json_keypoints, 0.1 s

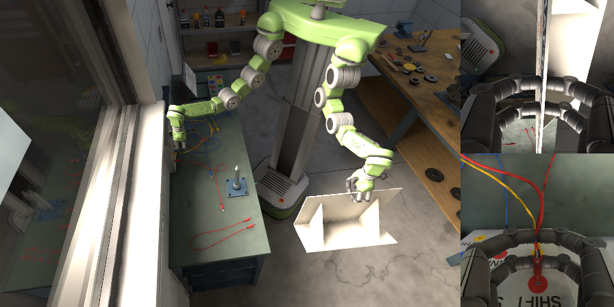R 608 -366 176, 4 -3 -100, 67 74 0, 0, tips 19 -5 128, 18 4 128, -18 10 128, -18 -11 128. L 366 493 286, 0 1 -100, 70 72 1, 0, tips 18 13 129, 18 -2 128, -18 -2 129, -18 13 130. Base. Camera 1126 437 1250, -48 -41 -78, -64 77 -1
{"right": {"points": [603.5, -361.5, 296.1, 601.6, -373.1, 176.3, 614.9, -358.2, 176.3], "thumb": [19.1, -5.3, 127.5], "index": [18.4, 4.3, 128.4], "middle": [-18.4, 10.1, 128.1], "ring": [-18.4, -10.6, 128.0]}, "left": {"points": [365.8, 492.1, 405.6, 373.3, 500.0, 285.7, 359.3, 485.7, 285.5], "thumb": [18.4, 12.6, 129.2], "index": [18.4, -1.7, 128.4], "middle": [-18.4, -1.7, 128.6], "ring": [-18.4, 12.9, 129.5]}, "base": [0.0, 0.0, 0.000]}

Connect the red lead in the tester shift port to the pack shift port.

{"right": {"points": [608.2, -365.4, 297.3, 606.7, -377.5, 177.5, 620.1, -362.6, 177.5], "thumb": [18.8, 12.4, 114.5], "index": [18.4, -24.0, 103.3], "middle": [-18.4, -18.8, 105.0], "ring": [-18.4, 18.4, 105.4]}, "left": {"points": [365.2, 492.0, 406.6, 373.0, 500.1, 286.7, 359.0, 485.8, 286.5], "thumb": [18.4, 2.5, 122.1], "index": [18.4, 14.3, 114.5], "middle": [-18.4, 14.8, 114.1], "ring": [-18.4, -5.1, 118.5]}}
